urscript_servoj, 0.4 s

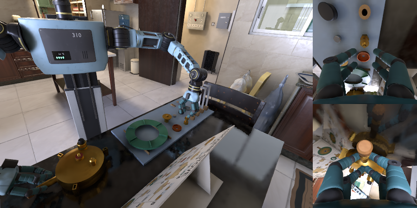R joints 45 42 -66 70 -63 62 -27, 495 -131 818, -5 78 -63, -88 -33 -34, 14, tips 18 -16 130, 19 15 130, -19 5 131, -19 -5 131. L joints 99 97 -122 92 -81 65 11, 358 523 859, 6 -17 -98, 94 34 0, 36, tips 19 26 131, 19 -26 131, -19 -26 131, -19 26 131. Torso joints 721. Base. Camera 892 78 1302, -78 37 -51, 40 92 5
servoj([0.7939, 0.7364, -1.1472, 1.2213, -1.0978, 1.0898, -0.4739]) # right
rq_move(222) # right
set_thumb([0.018, -0.016, 0.130]) # right
set_index([0.019, 0.015, 0.130]) # right
set_middle([-0.019, 0.005, 0.131]) # right
set_ring([-0.019, -0.005, 0.131]) # right
servoj([1.7365, 1.6895, -2.1245, 1.6019, -1.4089, 1.1411, 0.1954]) # left
rq_move(173) # left
set_thumb([0.019, 0.026, 0.131]) # left
set_index([0.019, -0.026, 0.131]) # left
set_middle([-0.019, -0.026, 0.131]) # left
set_ring([-0.019, 0.026, 0.131]) # left
set_torso([0.721])
set_base([0.000, 0.000, 0.0000])

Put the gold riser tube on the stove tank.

servoj([0.7940, 0.7360, -1.1476, 1.2232, -1.0979, 1.0896, -0.4737]) # right
rq_move(255) # right
set_thumb([0.018, -0.004, 0.125]) # right
set_index([0.022, -0.008, 0.119]) # right
set_middle([-0.019, -0.017, 0.119]) # right
set_ring([-0.019, 0.017, 0.119]) # right
servoj([1.7301, 1.6873, -2.1284, 1.6025, -1.4150, 1.1286, 0.2018]) # left
rq_move(174) # left
set_base([0.000, 0.000, -0.0002])
